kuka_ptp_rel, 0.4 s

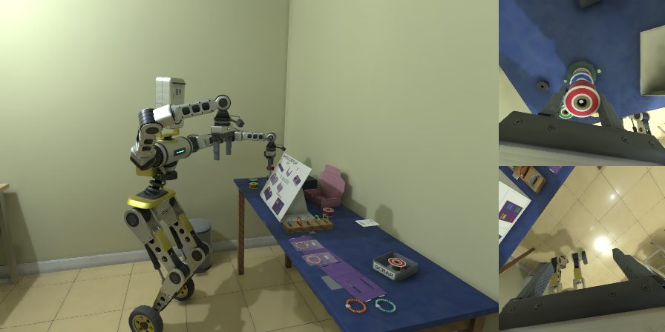R joints 140 34 -124 70 -52 103 -152, 475 -259 363, 0 0 -100, 0 -100 0, 110. L joints 107 63 -112 58 -80 89 -4, 481 530 131, 0 1 -100, 3 -100 -1, 55. Torso joints 332. Base. Camera 943 -1330 589, -31 92 -23, 95 32 1

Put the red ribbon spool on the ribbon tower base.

L: PTP_REL {A1 -3.35, A2 -0.07, A3 -3.38, A4 0.48, A5 2.13, A6 -6.26, A7 -0.03}
L: GRIP(50.7)
